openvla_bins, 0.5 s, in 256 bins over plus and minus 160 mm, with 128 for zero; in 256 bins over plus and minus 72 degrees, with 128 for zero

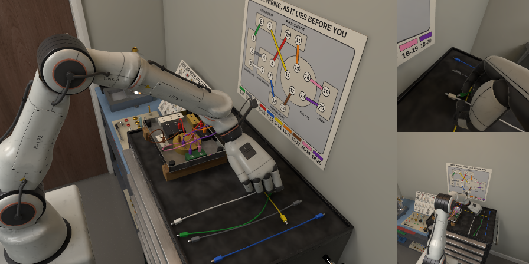R 209 160 983, 31 67 67, 48 50 -72, 8, tips 25 45 155, 25 88 157, 9 62 105, -14 57 94, -30 55 85. Base. Camera 740, 0 -80 -60

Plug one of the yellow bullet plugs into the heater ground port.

144 135 139 128 128 128 10 128 129 128 128 128 127 128 128 129 128 129 128 128 128 127 128 128 128
